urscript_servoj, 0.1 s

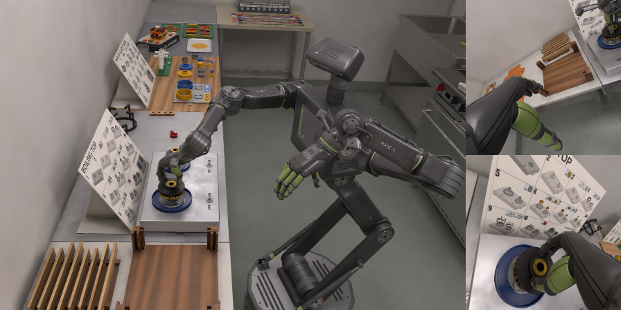R joints 97 -6 -100 51 -114 96 -78, 612 -4 142, -2 -2 -100, 67 -74 0, 40, tips 15 16 125, 24 71 125, 6 71 125, -10 43 56, -22 42 51. L joints 34 110 4 120 108 -81 30, 333 375 353, 0 0 -100, -100 0 0, 96, tips 15 12 123, 21 -106 124, 4 -106 125, -13 -107 122, -28 -104 102. Torso joints 403. Base. Camera 827 1192 1060, -29 -78 -55, -95 31 5
servoj([1.6889, -0.1022, -1.7441, 0.8869, -1.9817, 1.6758, -1.3548]) # right
rq_move(148) # right
set_thumb([0.015, 0.016, 0.125]) # right
set_index([0.024, 0.071, 0.125]) # right
set_middle([0.006, 0.071, 0.125]) # right
set_ring([-0.010, 0.043, 0.056]) # right
set_little([-0.022, 0.042, 0.051]) # right
servoj([0.5917, 1.9263, 0.0773, 2.0977, 1.8894, -1.4113, 0.5245]) # left
rq_move(0) # left
set_thumb([0.015, 0.012, 0.123]) # left
set_index([0.021, -0.106, 0.124]) # left
set_middle([0.004, -0.106, 0.125]) # left
set_ring([-0.013, -0.107, 0.122]) # left
set_little([-0.028, -0.104, 0.102]) # left
set_torso([0.403])
set_base([0.000, 0.000, 0.0000])

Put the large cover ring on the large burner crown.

servoj([1.6548, -0.1001, -1.7027, 0.8880, -2.0367, 1.6886, -1.3559]) # right
rq_move(185) # right
set_thumb([0.015, 0.021, 0.125]) # right
set_index([0.023, 0.069, 0.125]) # right
set_middle([0.006, 0.068, 0.125]) # right
set_ring([-0.011, 0.042, 0.056]) # right
set_little([-0.021, 0.042, 0.051]) # right
servoj([0.5972, 1.9232, 0.0719, 2.1009, 1.8866, -1.4121, 0.5260]) # left
set_torso([0.404])
set_base([0.000, 0.000, 0.0002])
